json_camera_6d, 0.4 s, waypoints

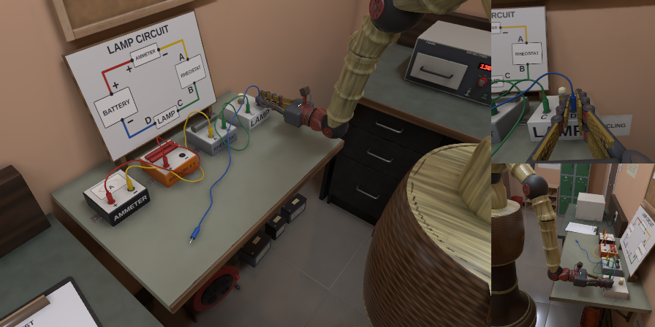R 58 -222 1206, -76 -38 52, 65 -50 57, 11. Base. Camera 710, 0 -75 -66
{"arm": {"position": [0.058, -0.222, 1.206], "rotation": [-0.044, -0.775, -0.630, 0.646, -0.503, 0.574], "gripper": 0.011}, "base": [0.000, 0.000, 0.000]}

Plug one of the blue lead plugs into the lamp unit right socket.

{"arm": {"position": [0.059, -0.210, 1.213], "rotation": [-0.063, -0.786, -0.615, 0.647, -0.501, 0.575], "gripper": 0.000}, "base": [0.000, 0.000, 0.000]}
